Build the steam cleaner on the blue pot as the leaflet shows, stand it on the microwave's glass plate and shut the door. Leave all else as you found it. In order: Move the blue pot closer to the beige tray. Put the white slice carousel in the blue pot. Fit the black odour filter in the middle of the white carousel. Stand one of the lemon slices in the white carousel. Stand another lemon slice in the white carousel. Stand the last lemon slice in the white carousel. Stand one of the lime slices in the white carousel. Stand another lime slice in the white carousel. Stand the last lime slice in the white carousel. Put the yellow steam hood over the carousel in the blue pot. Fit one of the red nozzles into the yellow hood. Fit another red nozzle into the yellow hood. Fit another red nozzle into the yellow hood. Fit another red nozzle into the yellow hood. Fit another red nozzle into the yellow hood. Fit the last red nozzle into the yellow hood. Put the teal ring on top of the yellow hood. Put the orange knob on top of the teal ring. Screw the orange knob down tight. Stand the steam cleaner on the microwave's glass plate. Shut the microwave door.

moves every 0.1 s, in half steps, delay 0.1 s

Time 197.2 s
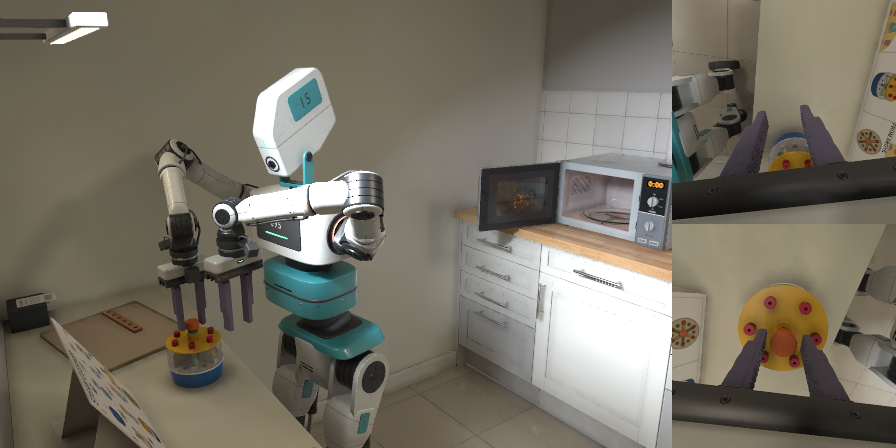C515 R403655578500600500576500565046e383556643 L440640544500600500433500426044e512560525

R486460515499484502500
R475460532499470502500 L499500502
R458474551501450503500 L487500513
R443490566502434504500 L471502527
R437498572502430504500 L452506541
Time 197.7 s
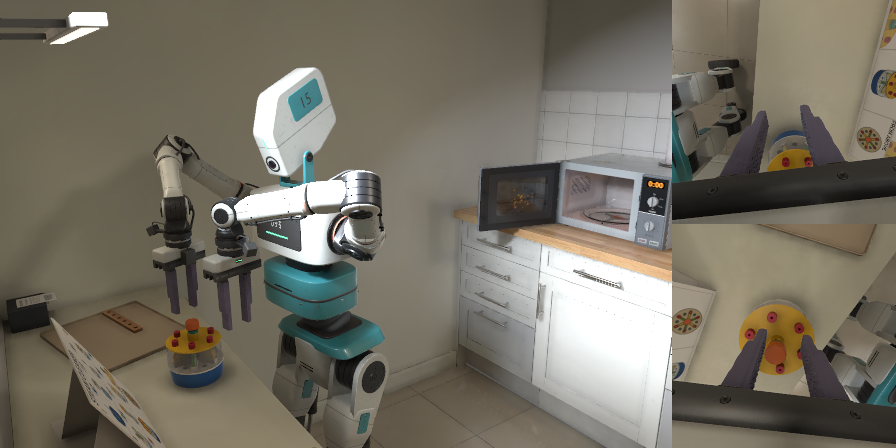C515 R395646586498600500553501585046e379554653 L438640546500600500433500426044e511560525

R437498572501428503500 L439508554
R439496573502428504500 L433506559
R439496573501428506500 L434506562
R439496573501428506500 L435506561
R441498569501430506500e487532587 L433506559
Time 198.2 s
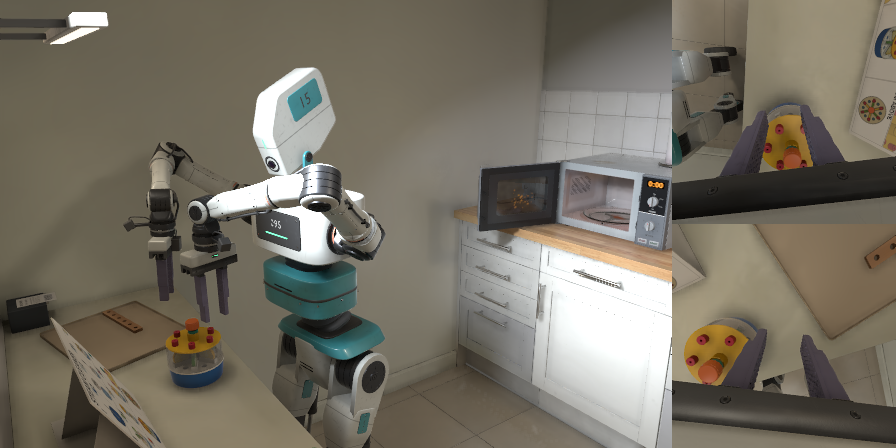C515 R378645606495600497486502599046e368561677 L421642561501600500433500426044e491557532

R452498557502442504500 L433506559
R465498539502458504500 L437508557
R483498520502478501500 L445514548
L458520535
L478520519
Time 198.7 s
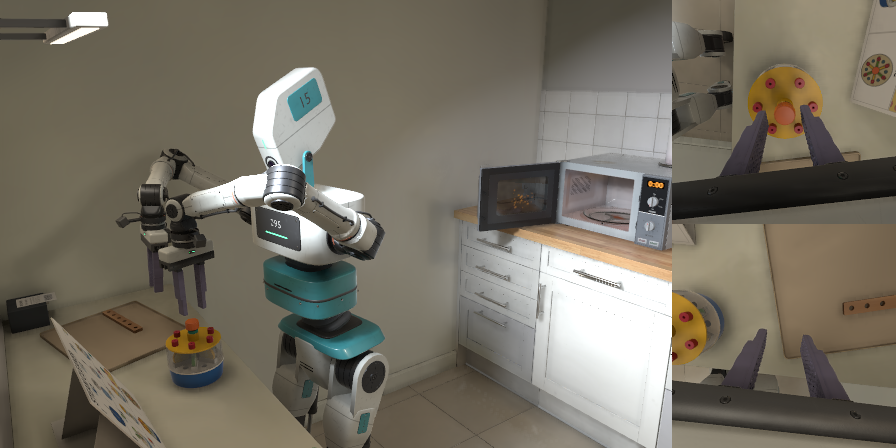C515 R368645618494600496449501586046e366568695 L404644576500600500433500426044e471559543

R501500498 L495518504
L501510498
hold
hold
L501506498
L502514497
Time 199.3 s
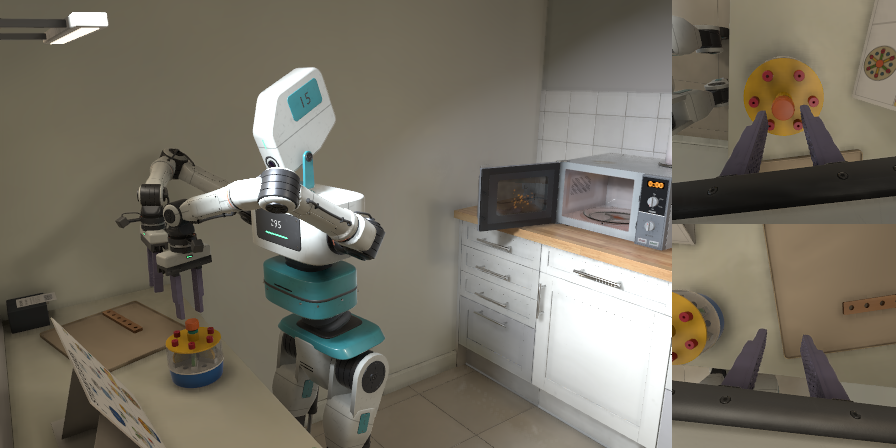C515 R368645618494600496449500586046e366568694 L403647578500600500433500426044e468560545

L505522496
L505524496
L504520498
L501514498500500500460
L500506500500500500460
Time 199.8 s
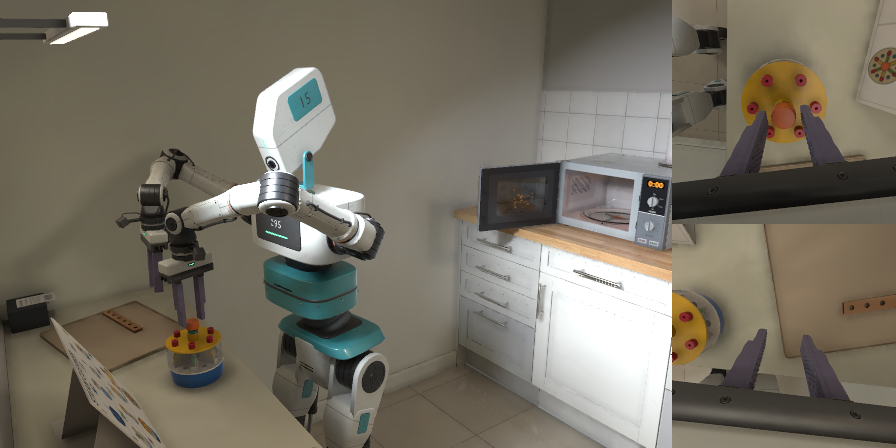C515 R368645618494600496449500586046e366568694 L404653577500600500433500426044e467562544

L499502502500500500460
L500500500500500500460
L500500500
hold
R500502500499498502540 L500500500500506500500
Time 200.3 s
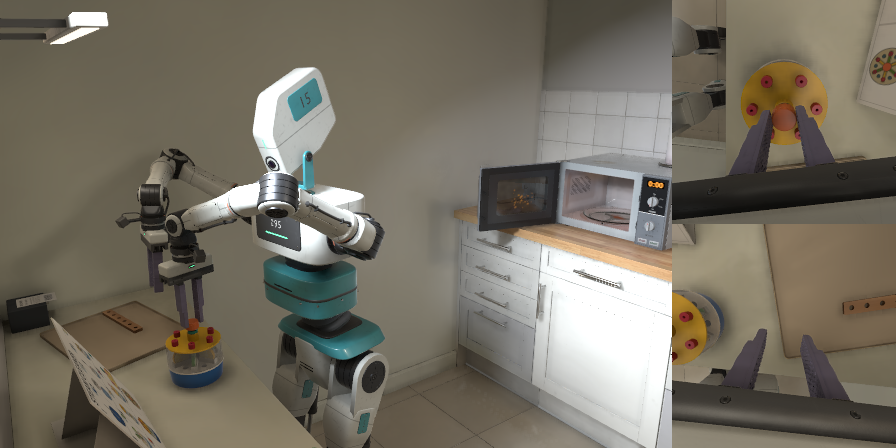C515 R368645618494600496449500586046e366568694 L404653577500600500433500426032e467563544

R502506494494490501540 L500500500500544500500
R506512487492482502540 L500500500500582500500
R512522481486474503540 L500500500500598500500
R515528476480466501540 L500500500500602500500
R516528475479460503534 L500500500500602500500
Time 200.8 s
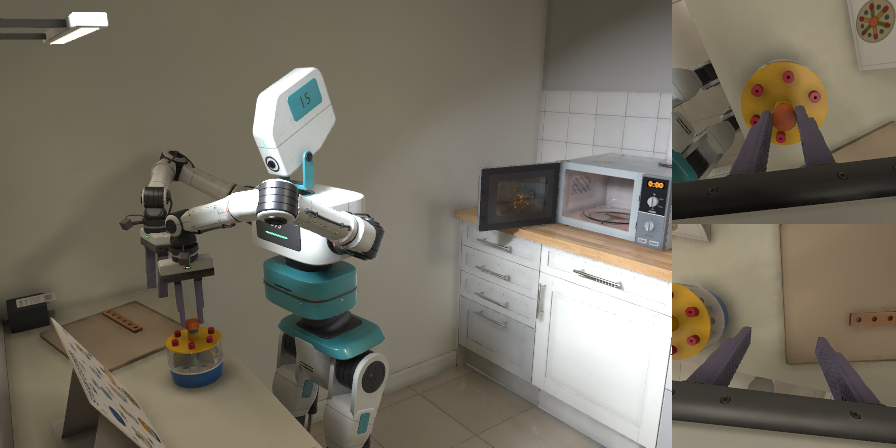C515 R370648615494599489438505578094e365571696 L404653577500600500405500469032e467567541

R516528475479460503500 L500500500500600500500e499518490
R517528473479462503500e497530524 L500500500499600502500
R519528474477462502500e498528525 L500500500499602502500
R519528474477460502500 L500500500500602500500
R518528476479460503500 L498500499499602502500
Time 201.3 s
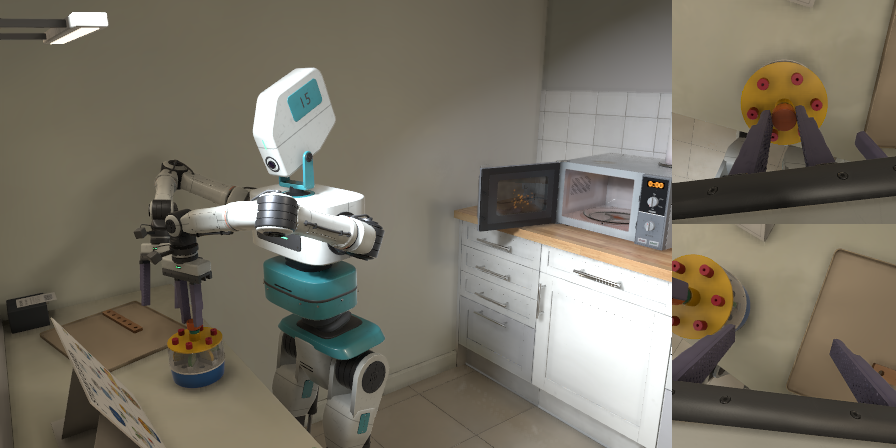C515 R375656608500595467414516548128e363580703 L404653577500600500421500561032e466573537

R518528476479462503500 L500500500499602502500
R521528475479462503500 L500500500500602500500
R521528475478462505500 L500500500500602500500
R520526477478460505500 L500500500500602500500
R520526477477460502500 L500500500500602500500
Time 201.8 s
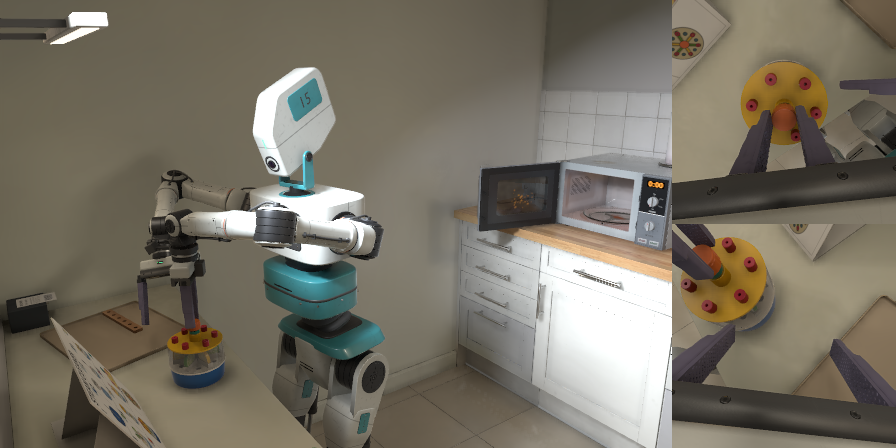C515 R380664601512586451402519508128e362589707 L404653577500600500507500600032e465579535

R520526477477462502500 L500500500500600500500
R521528478479462503500 L498500499500602500500
R521526478479460503500 L500502500500602500500e499510497
R520526480479460503500 L500502500500602500500
R522526481478460505500 L500502500499602502500
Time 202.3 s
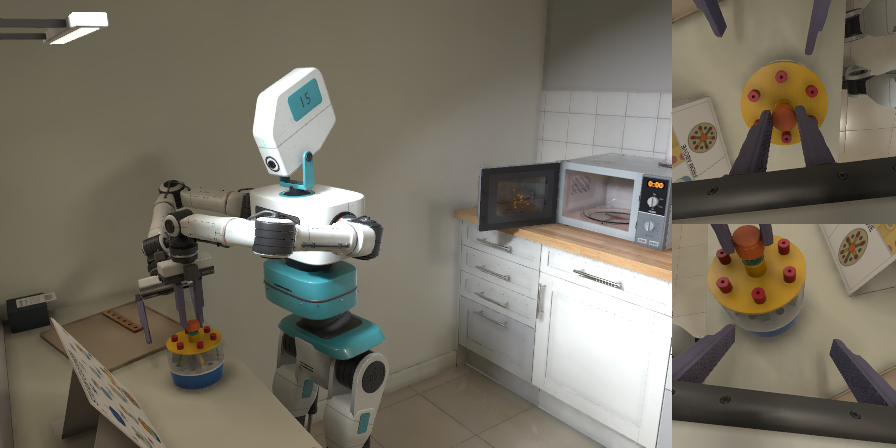C515 R386671594531575442406514468128e360597705 L404654577500600500587500550032e465583534

R522528481478460505500 L500502500500602500500
R522526481479462503500 L498502499500602500500
R517520485482470503500 L498502499499602502500
R511514490486478503500 L500502500499602502500
R507508497 L500502500500602500500
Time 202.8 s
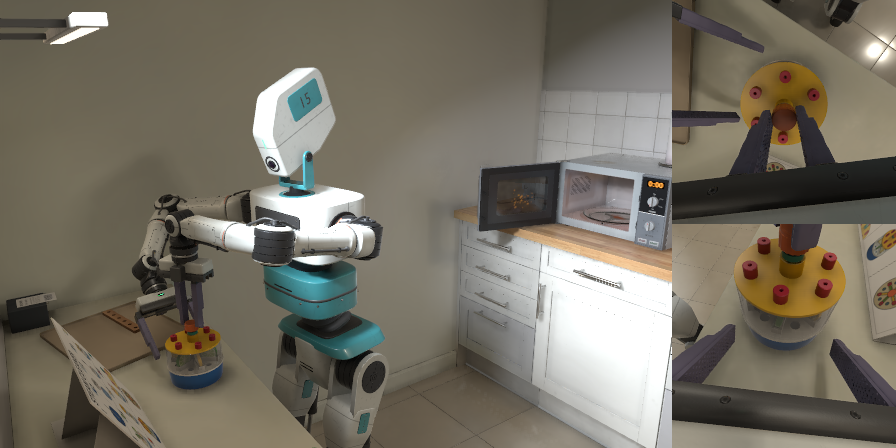C515 R392678589550565443423502436128e358608698 L404654577500600500590500456032e464587533

L500502500500602500500
R500500500 L500502500500602500500e502506497
L499502502500602500500
L499502502500600500500
L499502502500594500500
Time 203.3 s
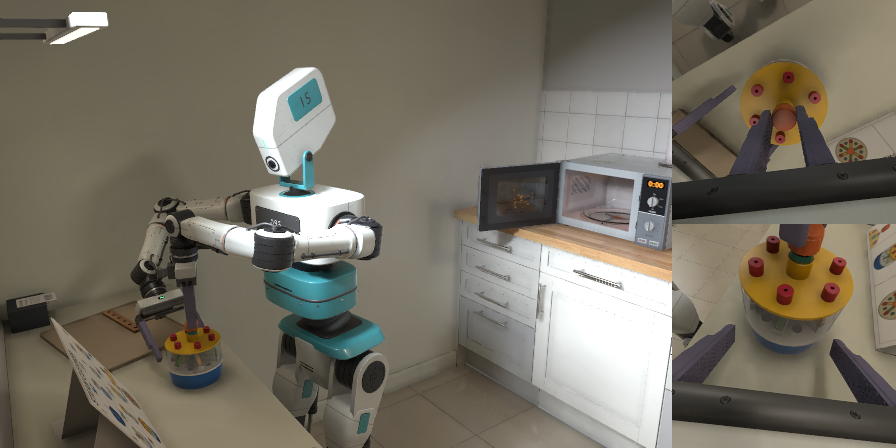C515 R393679589552564443426500432128e358609697 L404654577500600500514500401032e464590532

R500500500500498500500 L500502500500558500500
L502502501500520500500
hold
hold
L500502500500500500512
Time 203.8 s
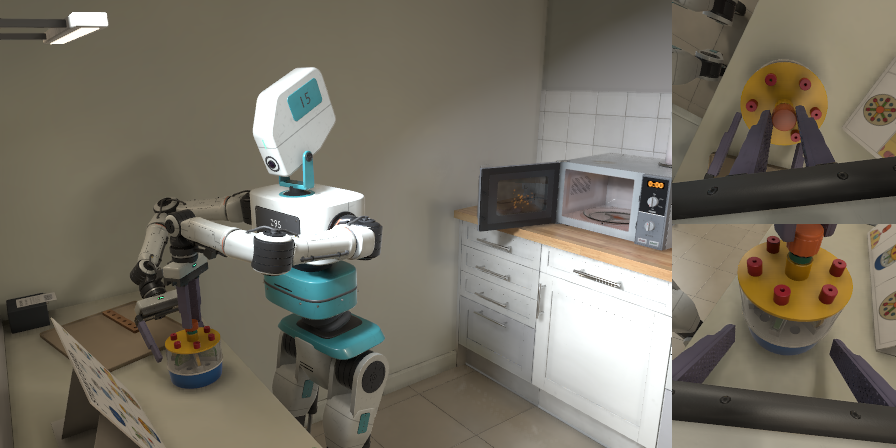C515 R392679589552564444427500432128e358609697 L403654577500600500469500405032e464592532

hold
hold
hold
L500500500500492500500
L500498500500456500500
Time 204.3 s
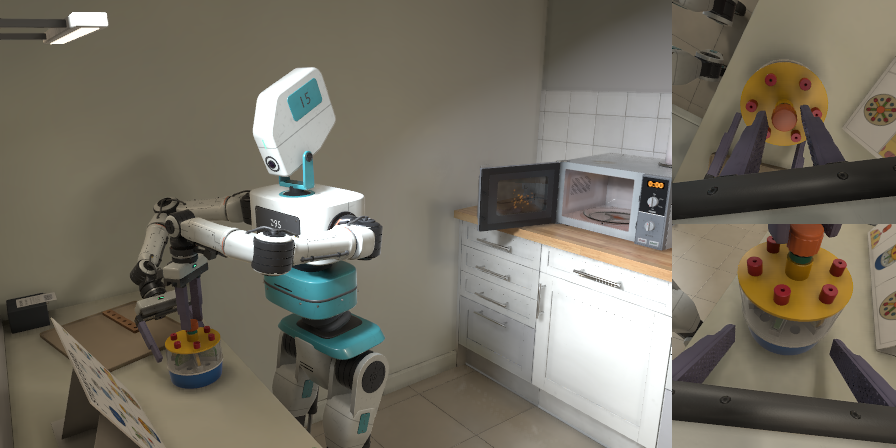C515 R393679589552564444427500432128e358609697 L403654577500600500468500405044e464592532

L500498500502418501500
L500500500502402501500
L500500500500398500500e501486503
L500500500500398500500
L500500500500398500500
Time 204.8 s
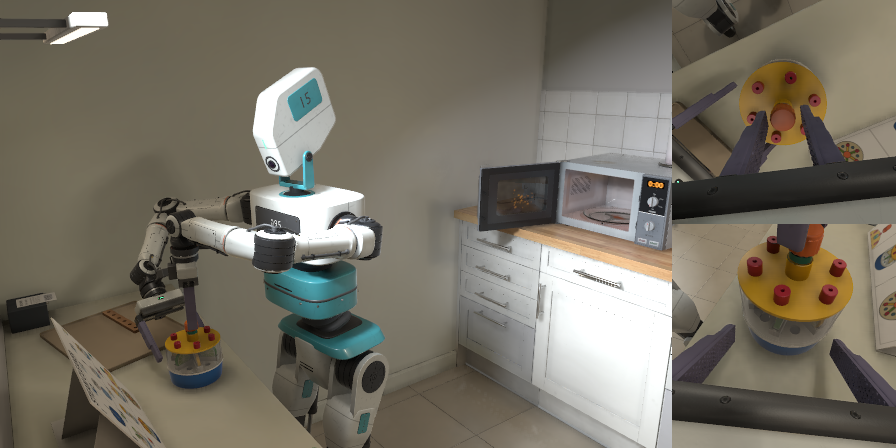C515 R393679589552564444427500432128e358609697 L403654577500600500539500408044e464590532

L500500500501398498500
L500500500503398499500
L500500500502398501500e503482502
L500500500500400500500
L499500502500400500500
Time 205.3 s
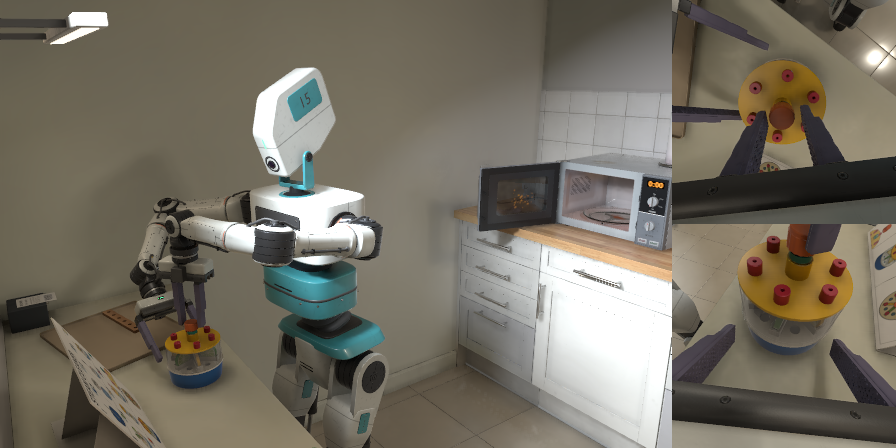C515 R392679589552564444427500432128e358609697 L403654577500600500598500481044e465586533

L500500500500398500500
L500500500500398500500
L500500500500398500500
L500500500500398500500
L500500500502398501500e505480503
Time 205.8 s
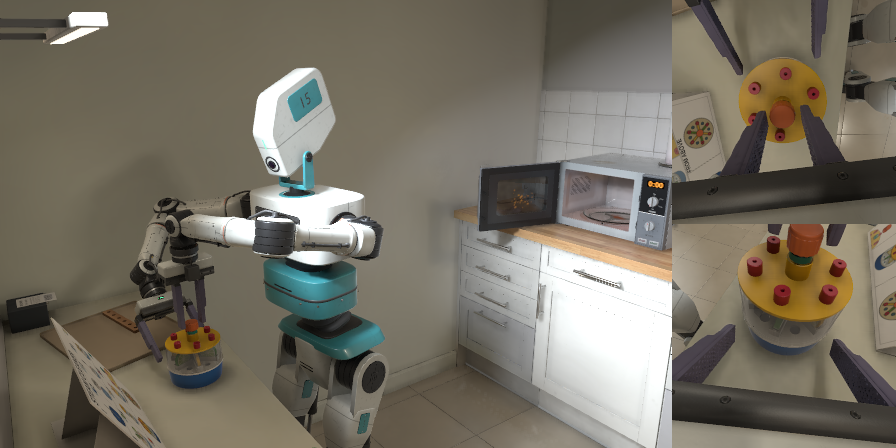C515 R393679589552564444427500432128e358609697 L403654577500600500571500571044e465583534

L500500500502398501500
L500498500500400500500
L499500502500400500500
L500500500500398500500
L500500500500398500500
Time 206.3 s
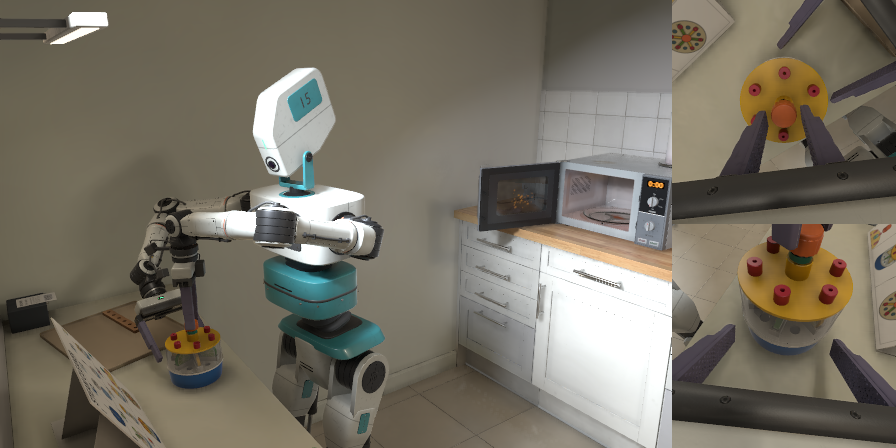C515 R392679589552564444427500432128e358609697 L403654577500600500481500598044e465578535

L500500500502398501500e501478510
L498500499502398501500
L500500500501400498500
L500500500501400498500
L500500500500398500500e502472515
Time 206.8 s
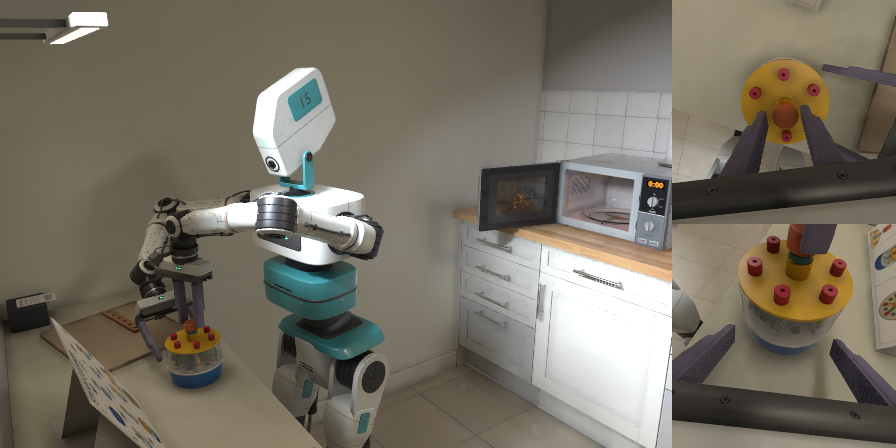C515 R393679589552564444427500432128e358609697 L403654577500600500408500539044e466572538

L499500502500398500500
L499498502500398500500
L500498500500398500500
L500500500500406500500
L500500500500442500500
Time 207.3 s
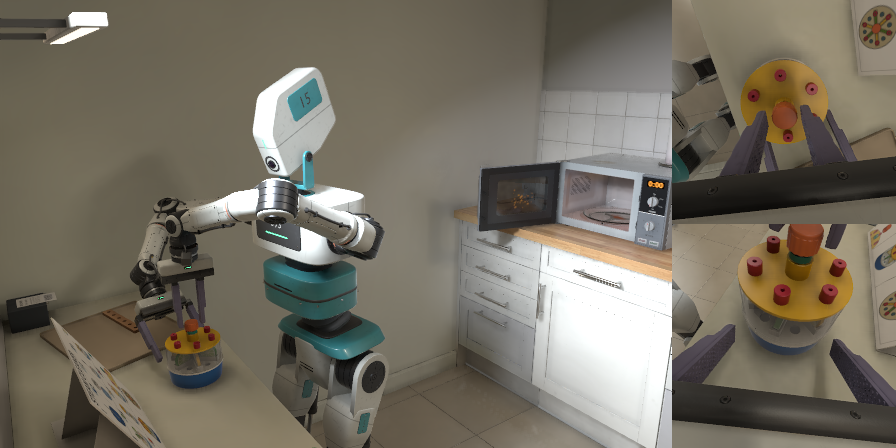C515 R392679589552564444427500432128e358609697 L403654577500600500416500445044e467565542

hold
hold
L500500500500500500460
L500500500500500500460
L500500500500502500460
hold
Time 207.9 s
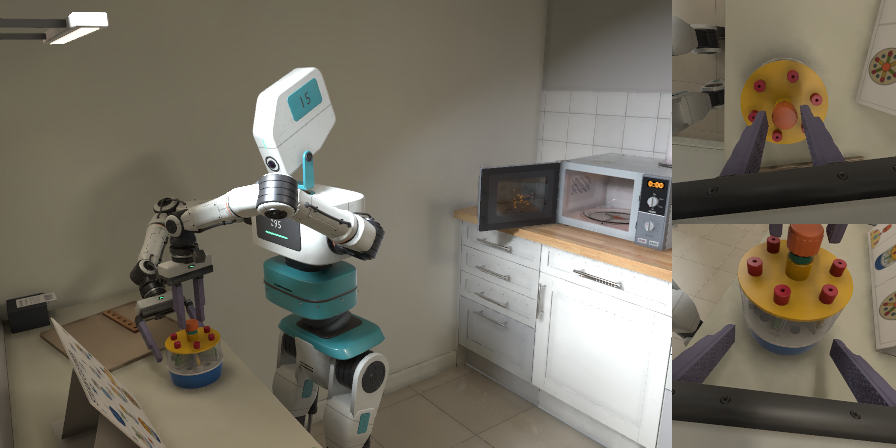C515 R393679589552564444427500432128e358609697 L403654577500600500433499426044e467563544

L500500500500500500460
L500500500500500500490
L500500500500506500490
L500500500500542500490
L500500500500582500500
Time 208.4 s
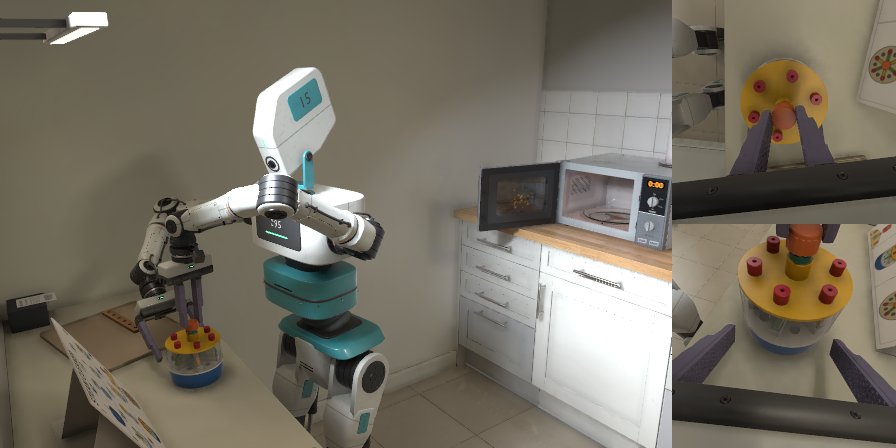C515 R393679589552564444427500432128e358609697 L403654577500600500431500427032e467563543

L500500500500598500500
L500500500500602500500
L500502500500602500500
L500502500500602500500
L501502498500602500500
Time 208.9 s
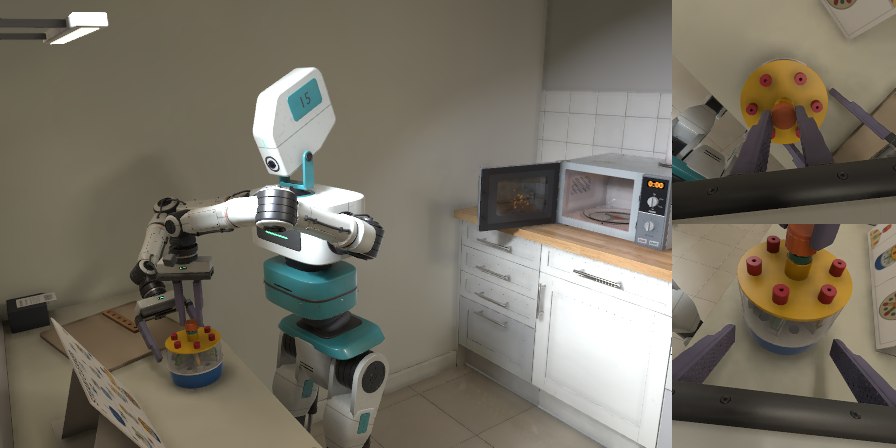C515 R393679589552564444427500432128e358609697 L403654577500600500400500508032e466570539

L501502498500602500500
L500502500499602502500
L500502500499602502500e498512496
L500502500500600500500
L500502500499600502500
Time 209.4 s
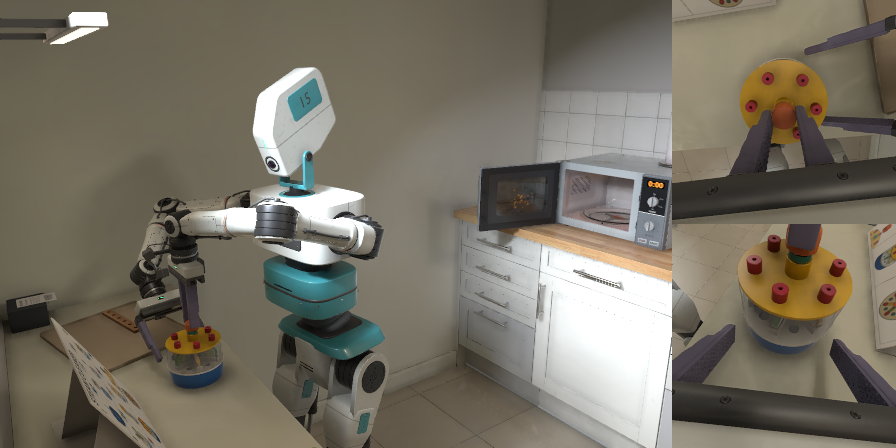C515 R392679589552564444427500432128e358609697 L403654577500600500451500587032e466576536

L500502500499602502500
L501502498500602500500
L501502498499602502500
L500502500499602502500
L500502500499602502500
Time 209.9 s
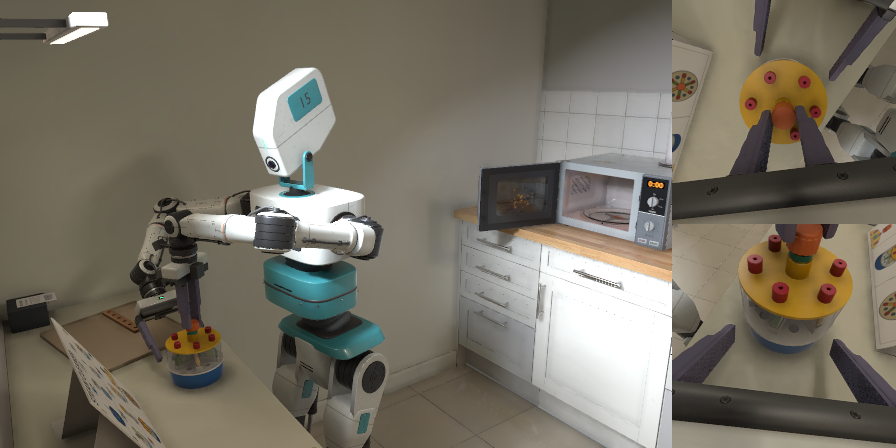C515 R393679589552564444427500432128e358609697 L403654577500600500544500590032e465581534

L500502500499602502500
L500502500499602502500
L498502499499602502500
L498502499499602502500e499510497
L498502499499602502500
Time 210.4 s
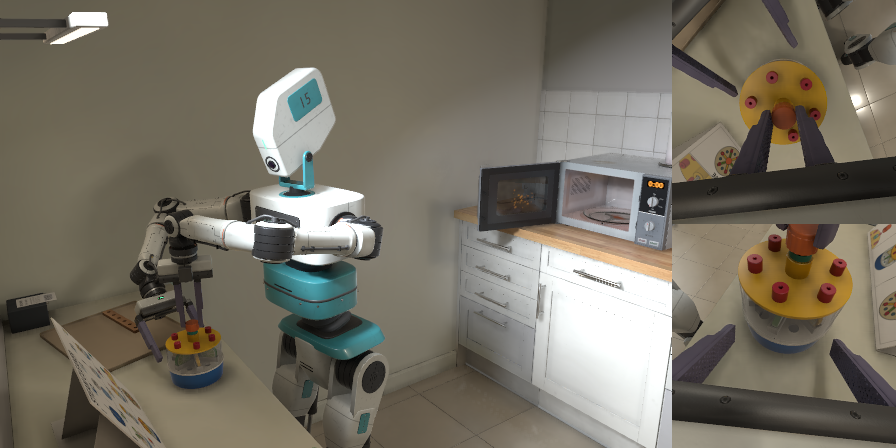C515 R392679589552564444427500432128e358609697 L403654577501600500599499513032e464586533

L499502502501602503500
L499502502501602503500
L497502501501602503500
L497502501501594503500
L497502501501558503500
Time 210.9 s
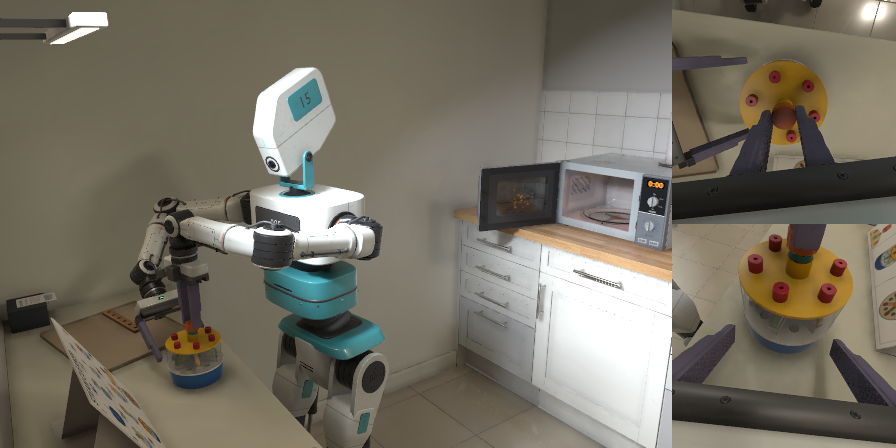C515 R393679589552564444427500432128e358609697 L403654577501600499566499425032e464589533

L499502502502520501500
hold
hold
L499502502502544501500
L499502502502586501500e502506497
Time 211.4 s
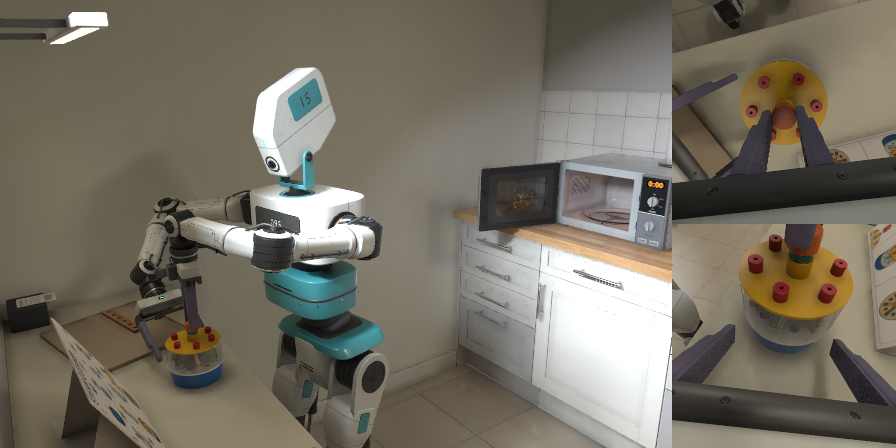C515 R393679589552564444427500432128e358609697 L403654577501600499545499411032e464590533

L499502502502600501500
L499502502502594501500
L499502502502558501500
L499502502502520501500
hold
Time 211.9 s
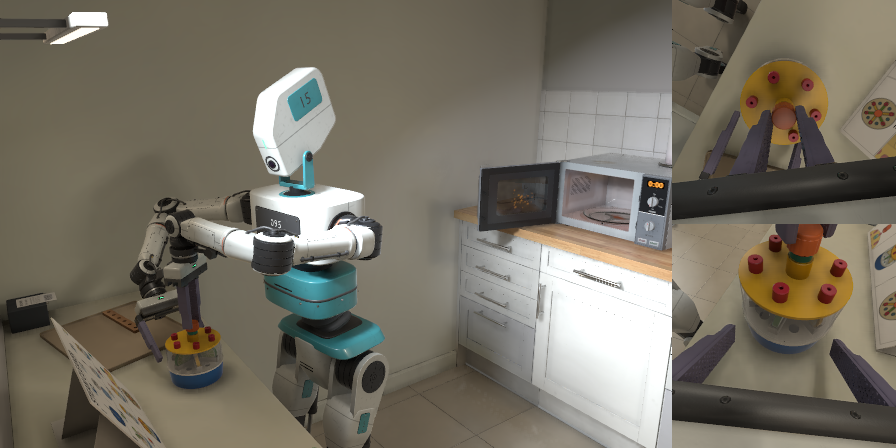C515 R393679589552564444427500432128e358609697 L403654577500600499470499405032e464592532

hold
L499502502502500501512
hold
hold
hold
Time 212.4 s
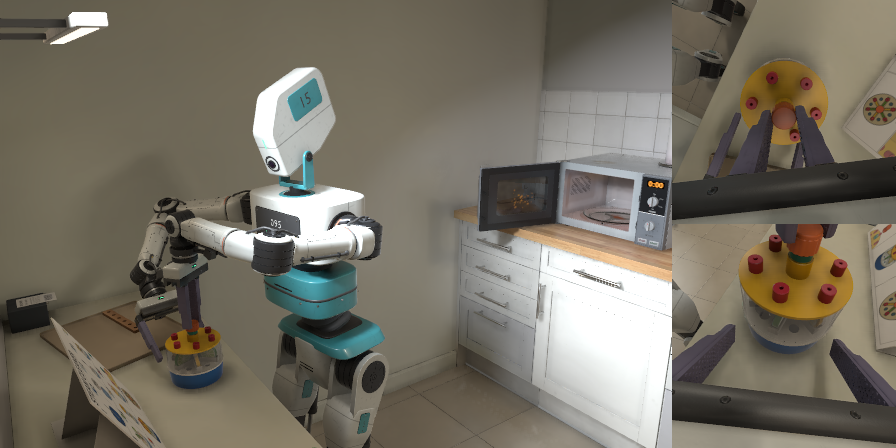C515 R393679589552564444427500432128e358609697 L403654577500600499468499405033e464592532

hold
hold
L500500500500476500500
L500500500500434500500
L500500500500406500500
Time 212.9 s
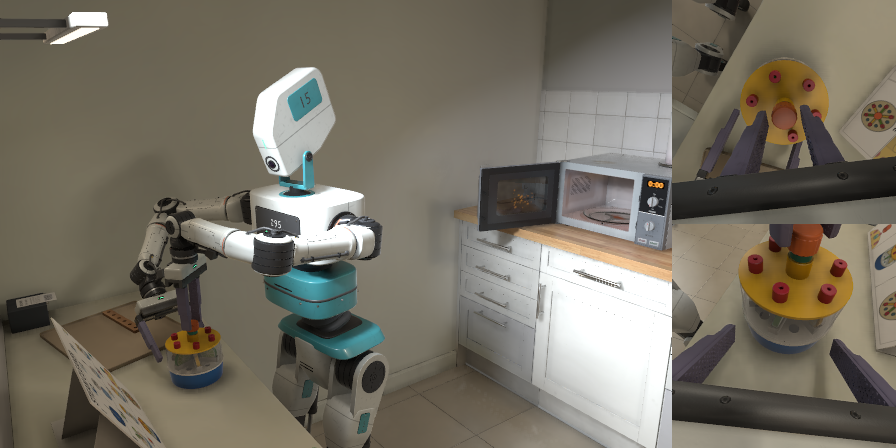C515 R393679589552564444427500432128e358609697 L403654577500600500483500402044e464592532

L500500500500400500500e501484503
L500500500500400500500
L500498500502398501500
L500500500502398501500
L500500500501398498500
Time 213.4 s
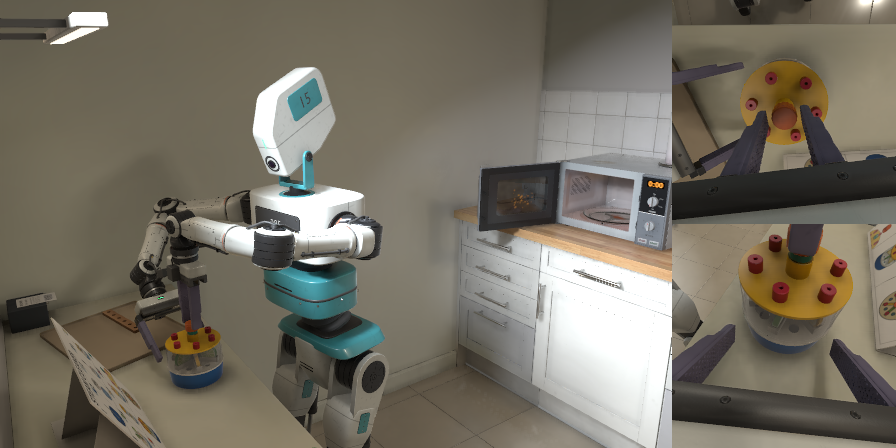C515 R392679589552564444427500432128e358609697 L403654577499600500571500430044e464589532

L499500502501398498500
L499500502500398500500e503484502
L500500500500398500500
L500500500502400501500
L500500500502400501500
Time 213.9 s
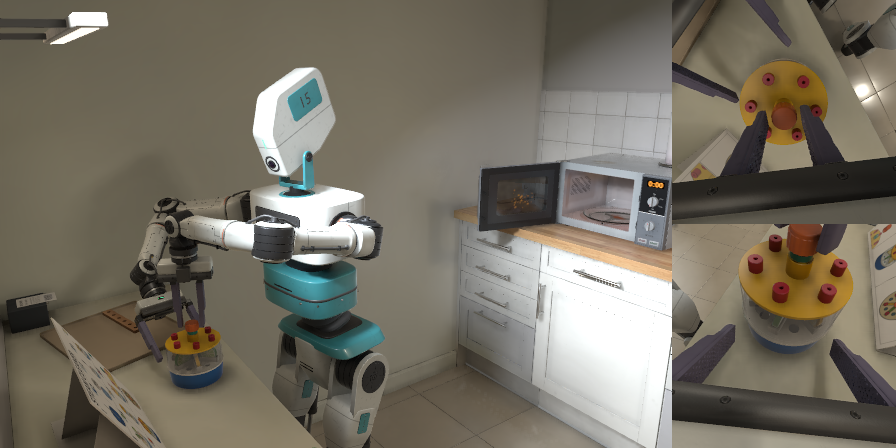C515 R393679589552564444427500432128e358609697 L403654577500600500598500520044e464586533

L501500498500398500500
L500500500500398500500e501480506
L499500502500398500500
L500498500500398500500
L500500500500398500500
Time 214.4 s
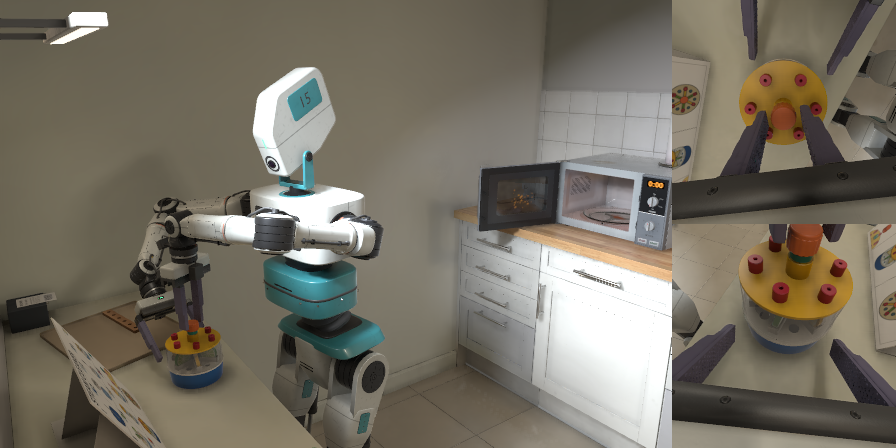C515 R392679589552564444427500432128e358609697 L403654577500600500538500592044e465581534

L500500500500400500500
L500500500502400501500
L500500500502398501500e505476508
L500500500500398500500
L500500500501398498500
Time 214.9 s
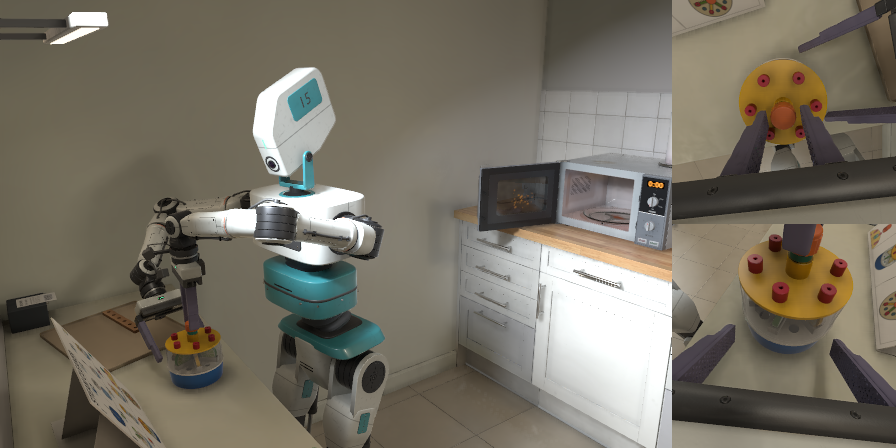C515 R393679589552564444427500432128e358609697 L403654577500600500445500584044e466577536

L500500500501398498500
L500500500500398500500
L499498502500400500500
L500500500500400500500
L500500500500398500500
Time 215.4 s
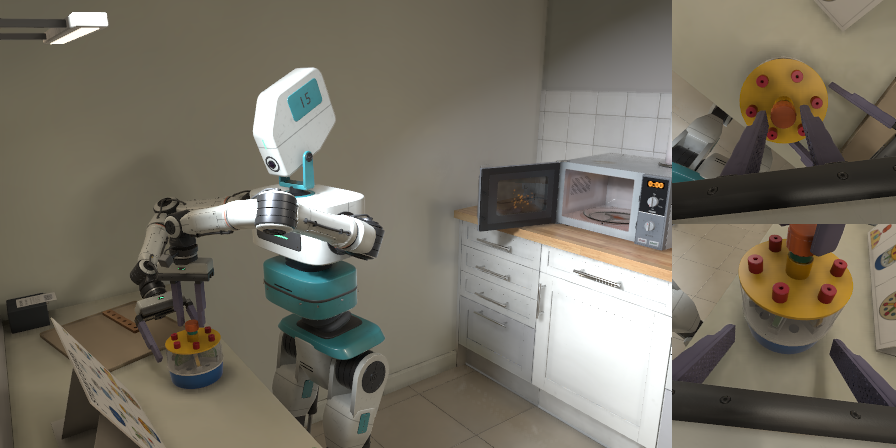C515 R393679589552564444427500432128e358609697 L403654577500600500400500501044e466571538

L502500501500398500500
L500500500500398500500e501470520
L500500500500422500500
L500500500500464500500
L500500500
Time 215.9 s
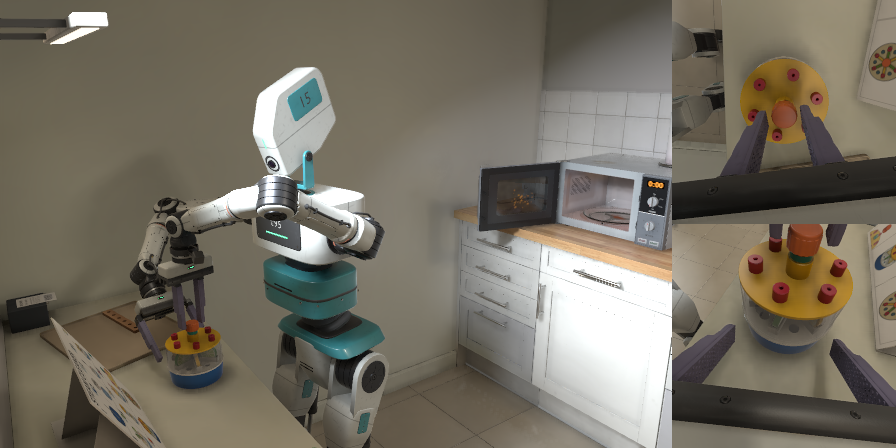C515 R392679589552564444427500432128e358609697 L403654577500600500432499426044e467564543

hold
L500500500500500500460
L500500500500500500460
L500500500500502500460
hold
L500500500500500500460
L500500500500500500490
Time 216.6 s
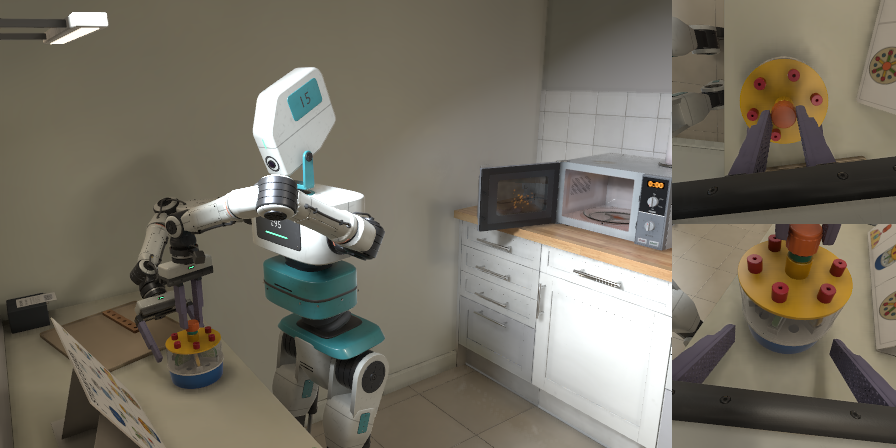C515 R393679589552564444427500432128e358609697 L403654577500600500433500426032e466564543

L500500500500522500490
L500500500500564500490
L500500500500592500500
L500500500500600500500
L500500500500602500500
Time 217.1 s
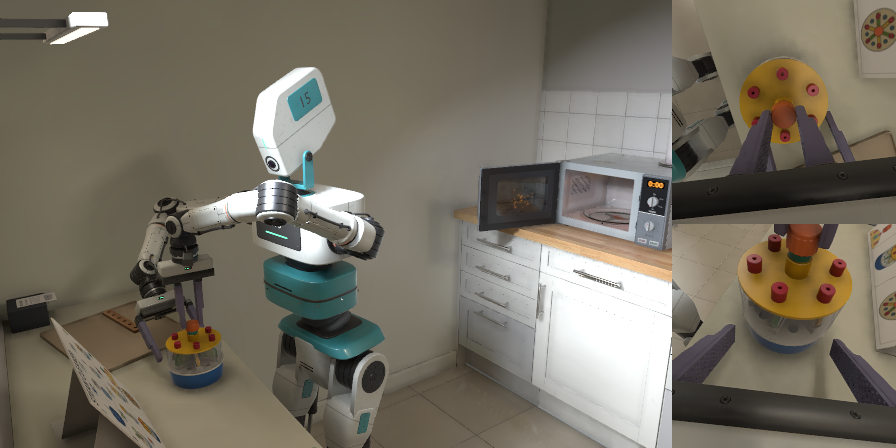C515 R393679589552564444427500432128e358609697 L403654577500600500408500460032e466567541

L500500500500602500500
L500500500500602500500
L500500500500602500500
L500500500500602500500
L500500500499602502500
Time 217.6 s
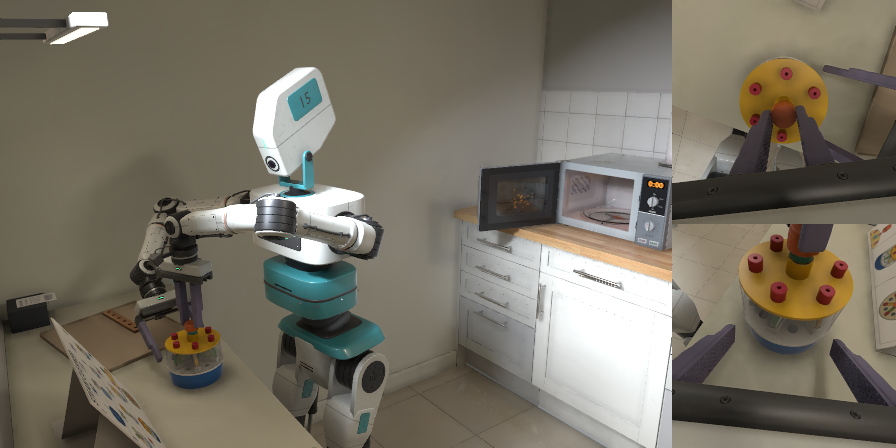C515 R393679589552564444427500432128e358609697 L403654577500600501416500554032e466574537

L500500500499602502500
L500500500499602502500
L500500500499600502500
L498500499499602502500e499510497
L498500499499602502500
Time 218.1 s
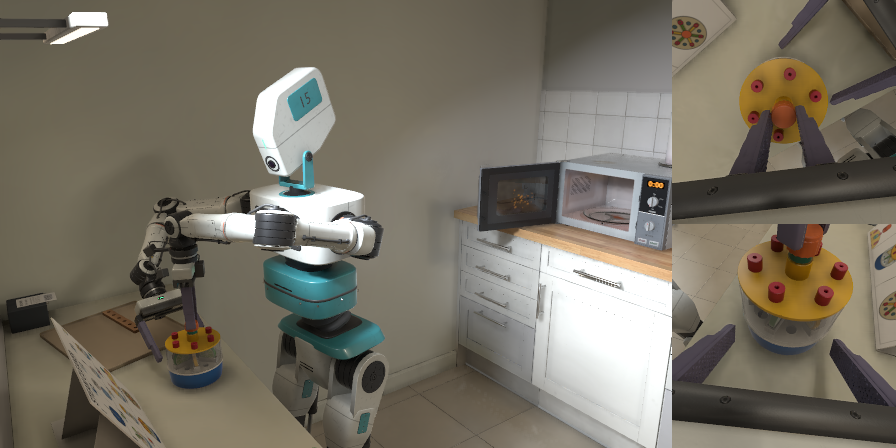C515 R392679589552564444427500432128e358609697 L403654577501600500497500600032e465580535

L500500500499602502500
L500500500499602502500
L500500500499602502500
L500500500499602502500
L500500500499602502500
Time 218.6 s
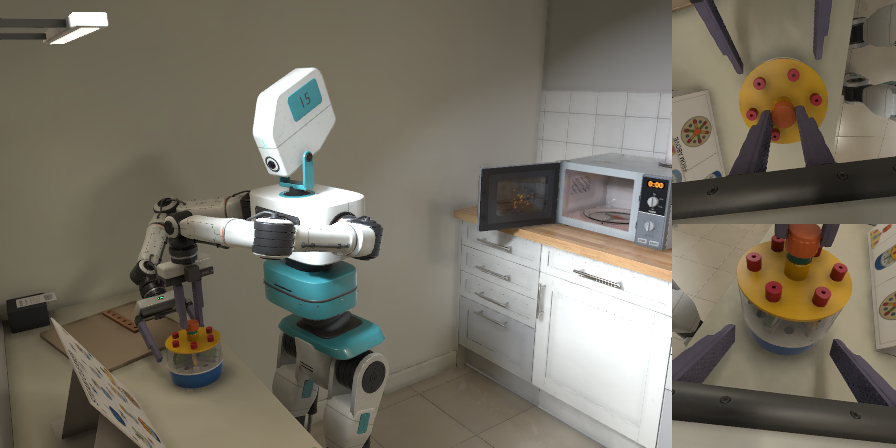C515 R392679589552564444427500432128e358609697 L403654577501600500581499558032e464584534

L500500500499602502500
L499500497499600502500
L498502499500602500500
L500502500500602500500e502506497
L501500503501602503500
